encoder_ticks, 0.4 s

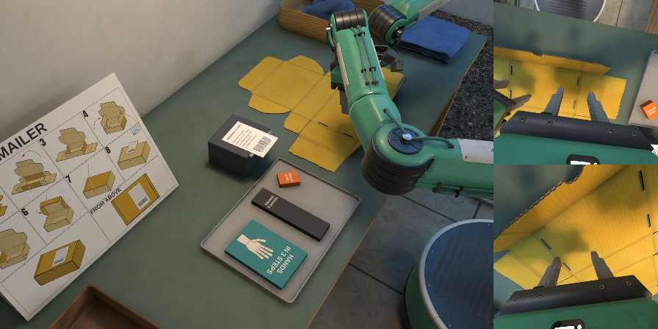R joints 102 13 -107 84 -84 74 -89, 645 4 43, 13 0 -99, 36 93 5, 60. L joints 93 34 -86 88 103 -99 55, 609 162 105, -20 -5 -98, 0 100 -5, 47. Torso joints 459. Base. Camera 335 1044 838, 37 -56 -74, -82 -57 1
3204,2201,826,3007,1087,2886,1036,60,3105,2436,1065,3047,3220,917,2674,47,459,0,0,2048

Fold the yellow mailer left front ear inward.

3172,2196,824,2988,1062,2873,778,70,3083,2639,1087,3296,3158,1005,2718,55,461,0,0,2048
